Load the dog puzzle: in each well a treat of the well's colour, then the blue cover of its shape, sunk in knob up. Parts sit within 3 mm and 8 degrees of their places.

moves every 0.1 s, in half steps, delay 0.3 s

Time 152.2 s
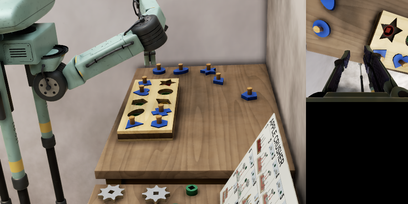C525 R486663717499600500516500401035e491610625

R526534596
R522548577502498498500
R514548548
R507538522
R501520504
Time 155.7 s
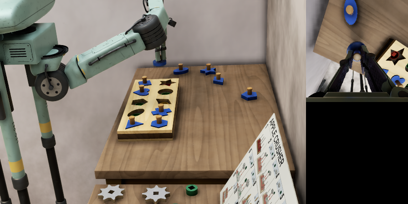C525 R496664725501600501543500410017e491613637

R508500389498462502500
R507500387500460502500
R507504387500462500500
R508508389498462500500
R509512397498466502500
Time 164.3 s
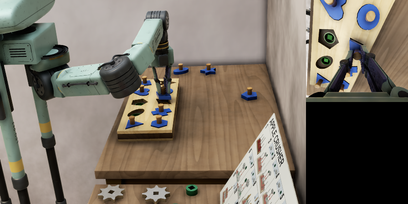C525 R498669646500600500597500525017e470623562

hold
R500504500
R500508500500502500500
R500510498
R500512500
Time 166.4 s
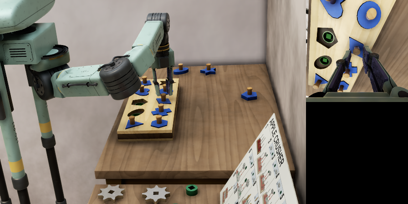C525 R499668645500600500597500525029e470624561

R600496448
R599500450
R588500456
R568500464
R542502479
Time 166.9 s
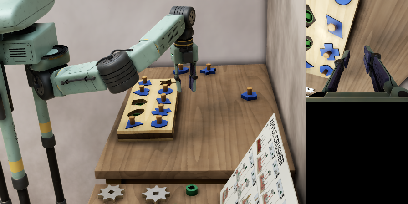C525 R520663634499600500597501525035e469619562

R518502492
R507500497
hold
hold
B499501500
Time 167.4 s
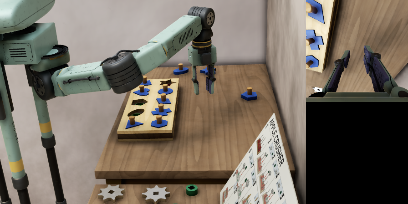C525 R533663628500600500597500525035e472620565

B499505500
B499511500
B499518500
B499525500
B499530500
B499535500
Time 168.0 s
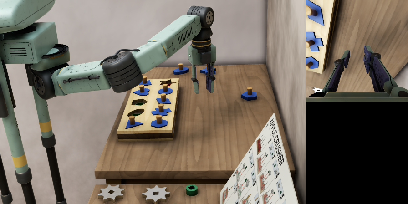C525 R533663631500600500597500525035e472620566

B498538500
B498541500
B498543500
B498543500
B497544500
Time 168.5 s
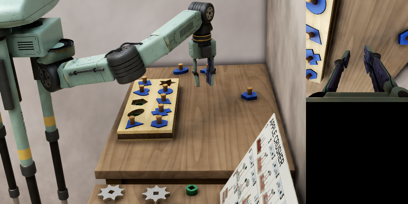C525 R535663648500600500597500525035e473620582

B497544500
B498541500
B499539500
B499534500
B498530500
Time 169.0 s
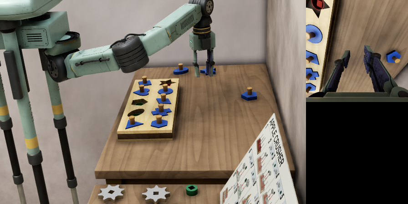C525 R537663670500600500597500525035e475620604

B498524500
B499519500
B500513500
hold
hold
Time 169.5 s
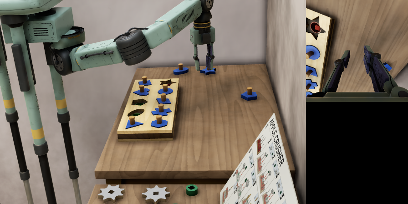C525 R539663686500600500597500525035e477620621

hold
hold
hold
hold
hold
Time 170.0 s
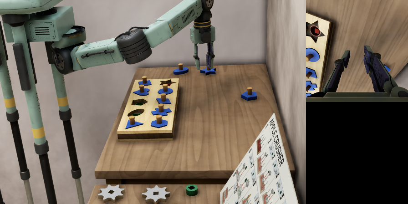C525 R539663688500600500597500525035e478620624

R507494495500502500500
R519490488500504500500
R541488474500506500500
R562492463500510500500
R578494454500514500500
R587496450500516500500
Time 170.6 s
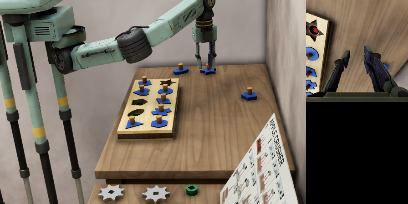C525 R542662686500600500597500523035e478620625

R590500446500518498500
R590506444498522498500
R588518446498522498500
R583532451498518498500
R566550460498514498500
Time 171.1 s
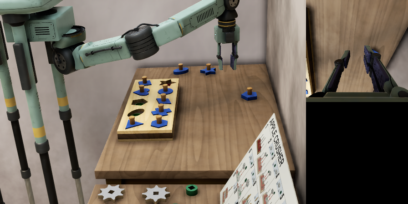C525 R562661674499600501600501510035e484620632

R547560472498512498500
R525550487498508498500
R512536494498506498500
R502516500
hold
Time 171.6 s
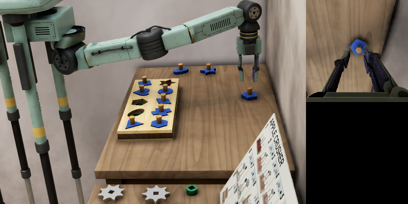C525 R579671664499600500600501495035e492625643

R500502500
hold
R500502500
R500510500
R498522500
R498530500
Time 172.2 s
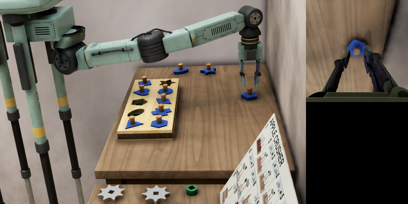C525 R579675663500600500600500494035e492628642

R500530498500500500489
R500522498
R500514500
hold
hold
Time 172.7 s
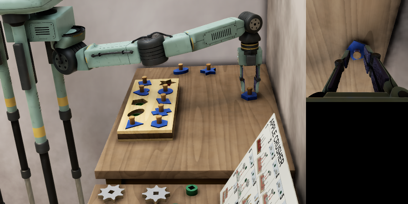C525 R579680663500600500600500494032e492630641

R500500500500500500476
hold
hold
hold
hold
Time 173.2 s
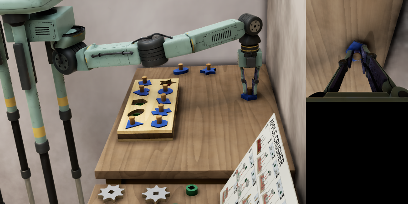C525 R579682663500600500600500494019e492631641

hold
R500498500
R500486500
R498468500
R490440498
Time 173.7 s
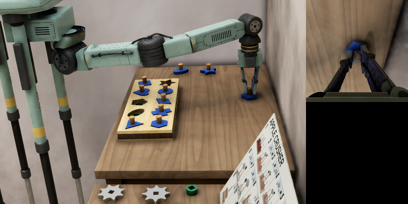C525 R579682663500600500600500494017e492631641

R476418497500502500500
R450412493500506500500
R423426489502508502500
R401452484502512502500
R389472483502514502500
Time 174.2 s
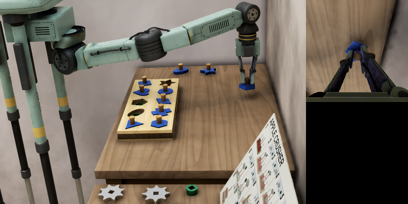C525 R576668663501600500600499493017e491626640

R383490484502516502500
R381498484502520502500
R383500482502522502500
R381500482502526502500
R381500484502528502500
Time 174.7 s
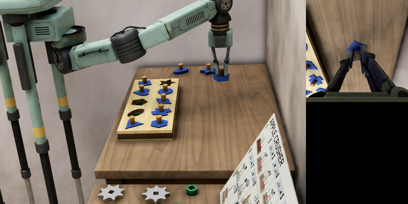C525 R550659659501600500598499481017e473618620

R383502484502530502500
R383502484502528502500
R383502484501526504500
R383500484501522504500e403506468
R383502482500520502500
